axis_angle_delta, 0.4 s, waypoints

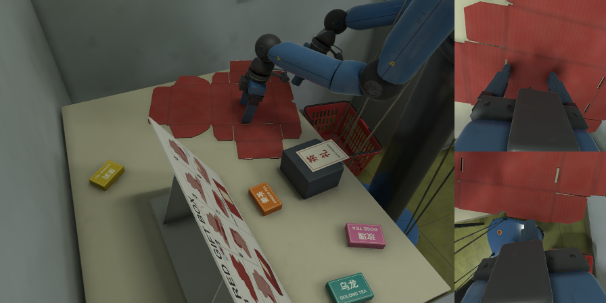R 267 -176 830, 45 20 -87, 39 -92 -1, 0. L 441 -31 818, 24 2 -97, 9 -100 0, 80. Base. Camera 468 855 1537, 3 -70 -72, -100 -4 0

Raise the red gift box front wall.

right position: -2.0 0.1 -0.2; rotation: 0.11 -0.48 0.87 4.4
left position: -0.2 0.1 -1.0; rotation: 0.06 0.97 0.22 0.5; gripper: 8.0
base: 0.0 0.0 0.0
